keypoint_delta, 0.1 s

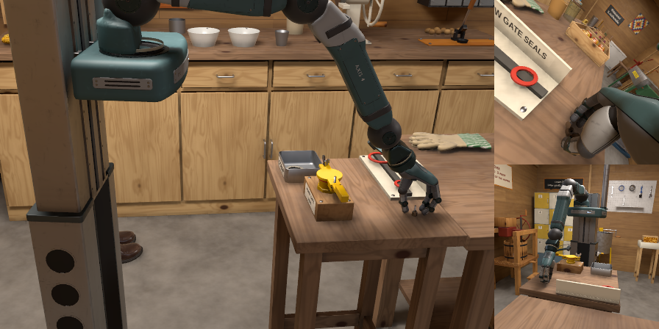R 434 646 1149, -1 100 0, 100 1 8, 29, tips 15 25 124, 21 69 125, 4 69 125. Base. Camera 667, 1 42 91, 100 -3 0

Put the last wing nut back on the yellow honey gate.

R501506500496499500505499501t500499500i500500500m500501500 B500500500
